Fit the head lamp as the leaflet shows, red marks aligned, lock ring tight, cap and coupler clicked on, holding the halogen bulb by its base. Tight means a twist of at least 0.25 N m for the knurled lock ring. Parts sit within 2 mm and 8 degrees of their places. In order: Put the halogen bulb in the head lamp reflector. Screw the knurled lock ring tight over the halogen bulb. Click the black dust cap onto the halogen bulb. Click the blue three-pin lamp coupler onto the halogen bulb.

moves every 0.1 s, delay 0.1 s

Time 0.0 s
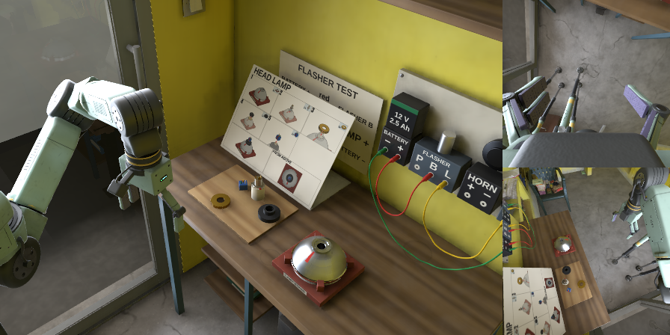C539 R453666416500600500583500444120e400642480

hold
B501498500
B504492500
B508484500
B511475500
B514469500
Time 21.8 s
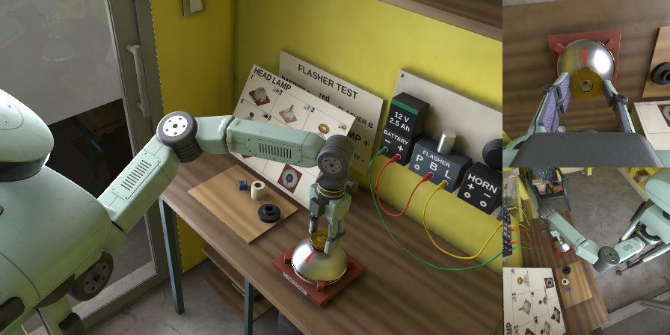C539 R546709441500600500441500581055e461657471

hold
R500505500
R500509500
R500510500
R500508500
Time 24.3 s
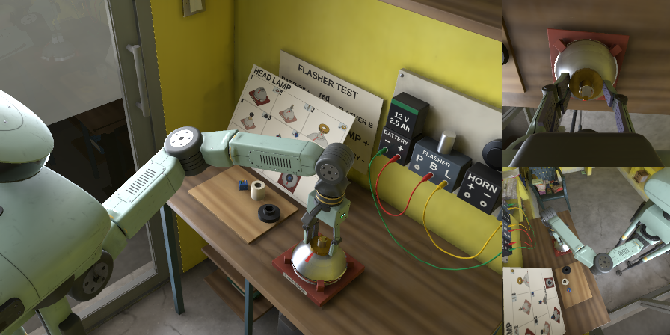C539 R546714441500600500563500423055e464670474

R500500501500528500500
R500500501500519500500
R501500501500512499500
hold
hold
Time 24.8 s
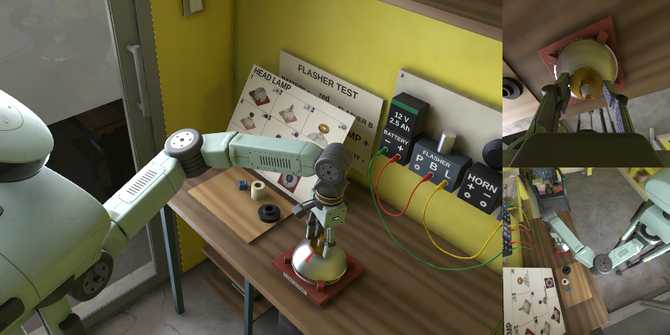C539 R546714441500600500532500405055e464672475

R501500501500502500510
hold
R501500501
hold
hold
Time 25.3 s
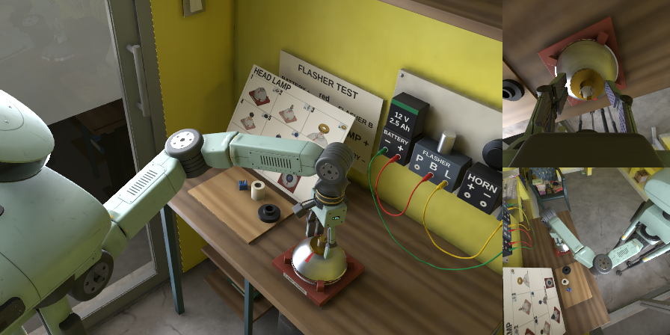C539 R546714441500600499530500405066e464672475

hold
R500491500500500500483
R499481501
R496472506501498500500
R491470513501495500500
R482480528500492500500
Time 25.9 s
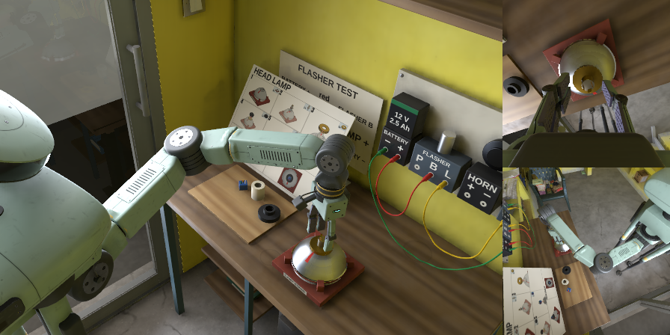C539 R546707442500600500531500405051e464668474

R474495540499490500500
R471505546499489500500e459492521
R471508545500489500500e460489517
R470510544501489500500
R471513544500489500500
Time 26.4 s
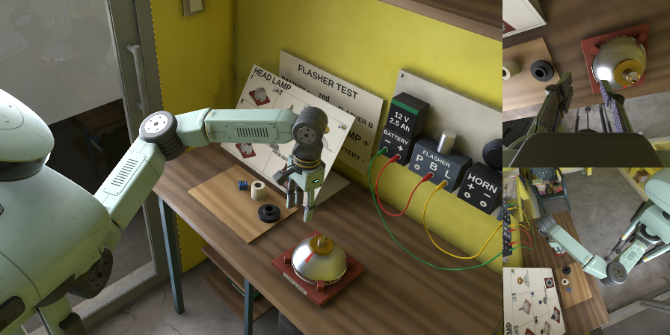C539 R533704462501600500547500412049e447664482

R472517544500488501500
R473521542500488501500
R478528535500491500500
R484533525500494500500
R491531513
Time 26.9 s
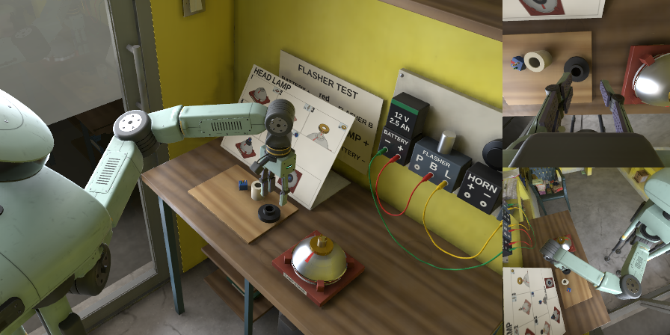C539 R519714484501600500564499423049e430669490

R497524505
R500513500
R500504499
hold
hold
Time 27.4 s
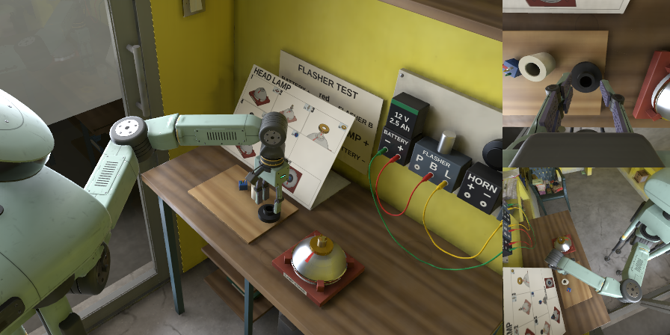C539 R517724487500600500566500425049e427674491

R500506501
R500511501
R500512500
R500509500
hold
